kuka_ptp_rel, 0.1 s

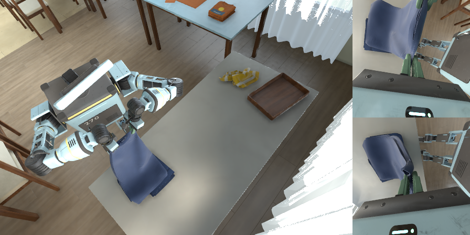R joints 126 15 -87 98 -63 95 163, 380 -7 344, -15 1 -99, -97 -20 14, 10. L joints 105 45 -61 123 -69 93 4, 357 122 349, -7 -37 -93, -97 -19 15, 6. Torso joints 471. Base. Camera 1052 105 1404, -49 21 -84, 55 83 -11

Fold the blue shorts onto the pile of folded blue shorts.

R: PTP_REL {A1 0.95, A2 -0.25, A3 -0.01, A4 -1.59, A5 0.68, A6 0.48, A7 -0.99}
R: GRIP(6.5)
L: PTP_REL {A1 1.19, A2 -0.85, A3 0.20, A4 -1.74, A5 0.59, A6 1.14, A7 -0.48}
L: GRIP(4.4)
